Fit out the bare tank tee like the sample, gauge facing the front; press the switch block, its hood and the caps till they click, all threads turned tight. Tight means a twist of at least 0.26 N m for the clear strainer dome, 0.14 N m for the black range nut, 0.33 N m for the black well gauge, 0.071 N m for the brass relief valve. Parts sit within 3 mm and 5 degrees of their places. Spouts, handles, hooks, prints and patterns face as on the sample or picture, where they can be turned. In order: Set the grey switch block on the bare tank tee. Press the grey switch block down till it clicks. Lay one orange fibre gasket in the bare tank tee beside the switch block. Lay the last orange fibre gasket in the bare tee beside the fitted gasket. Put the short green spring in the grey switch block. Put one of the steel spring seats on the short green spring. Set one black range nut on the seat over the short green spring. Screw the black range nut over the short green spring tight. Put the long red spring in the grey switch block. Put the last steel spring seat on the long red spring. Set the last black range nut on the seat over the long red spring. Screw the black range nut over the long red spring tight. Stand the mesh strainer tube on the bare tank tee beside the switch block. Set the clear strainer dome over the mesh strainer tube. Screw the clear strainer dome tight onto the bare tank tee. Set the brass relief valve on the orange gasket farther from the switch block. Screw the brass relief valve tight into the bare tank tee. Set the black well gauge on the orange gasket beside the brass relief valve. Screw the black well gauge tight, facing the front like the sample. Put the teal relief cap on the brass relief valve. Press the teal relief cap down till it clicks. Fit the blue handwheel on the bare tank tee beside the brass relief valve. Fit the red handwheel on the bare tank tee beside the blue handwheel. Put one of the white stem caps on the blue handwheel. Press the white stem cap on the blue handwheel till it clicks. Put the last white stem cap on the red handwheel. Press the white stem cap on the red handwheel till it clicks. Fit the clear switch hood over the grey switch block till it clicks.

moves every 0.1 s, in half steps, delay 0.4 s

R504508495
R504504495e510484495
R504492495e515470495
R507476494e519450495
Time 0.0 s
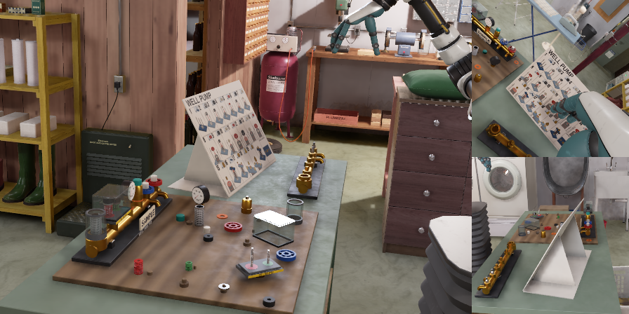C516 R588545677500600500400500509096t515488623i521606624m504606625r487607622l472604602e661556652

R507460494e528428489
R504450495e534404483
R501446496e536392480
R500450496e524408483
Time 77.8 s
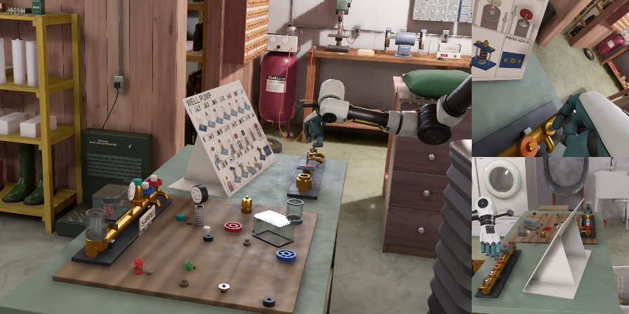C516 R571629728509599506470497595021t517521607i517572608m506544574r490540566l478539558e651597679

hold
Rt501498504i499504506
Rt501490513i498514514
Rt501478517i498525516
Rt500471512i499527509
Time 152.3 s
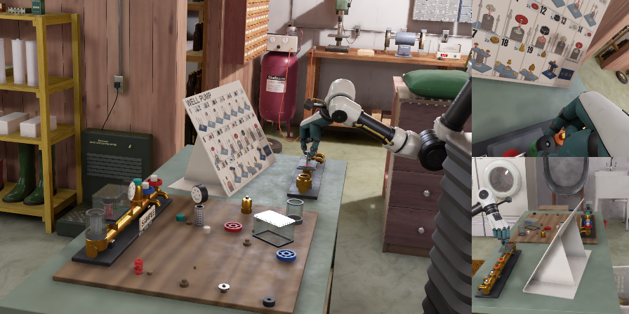C516 R563625695499600500456500590006t515532624i516561625m507545563r490541557l478541552e649614666

hold
Rt507534484i507466482
Rt503517494i503482494
Rt499500500i500501500
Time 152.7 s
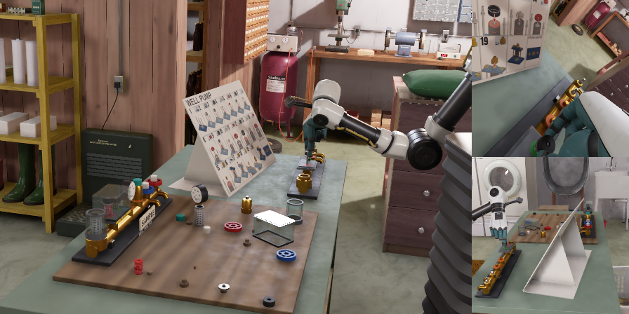C516 R563625694499600500494500600006t514532624i515561625m507545563r490543556l478542551e638611657

R501500498498494499500t500498500i500502500
R501500498498486499500t500496500i500504500
R501502498500460500500t501494500i500505500m500499503r500498502l500499502
R503502499500426500500t501494500i500505500r500497504l500499503
R503502499500402500500t501497500i500502500m500498508r500498507l501498506
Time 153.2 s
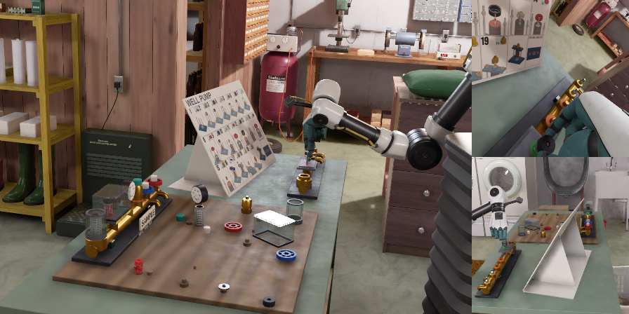C516 R563625694500600500493500600007t514531624i515562625m507545563r490543556l478542551e638611657

R503500499502394501500m500499507l501499503
R501500496502392501500m499500506r500500503l501498504
R501500496500392500500t500501501r500500502l501499503
R501502496498390499500m500500502r500500502
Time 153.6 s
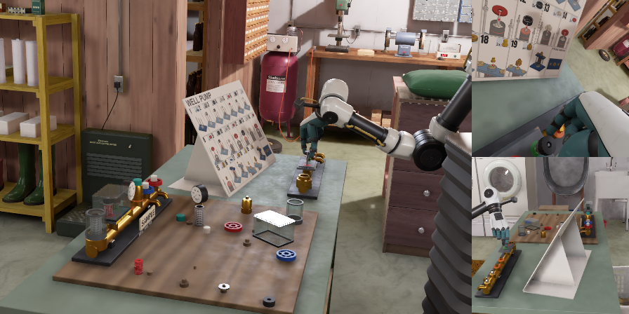C516 R563625695501600499458501591017t515525624i515569625m507544566r490541559l478541553e644613661

R500502496497390501500r500500502l500500502
R500500494497394501500r500500502
R500500496497400501500
R499500497498406499500
